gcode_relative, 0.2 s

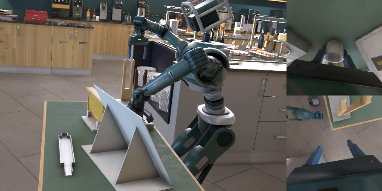R 359 -269 285, -1 0 -100, 99 17 -1, 82. L 439 303 24, 31 -25 -92, 63 78 0, 51. Base. Camera 523 1796 598, -10 -96 -26, -99 8 9

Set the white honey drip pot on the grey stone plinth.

T2 G91 G1 X0.2 Y0.0 Z5.6 A0.0 B0.0 C0.0 S41.5
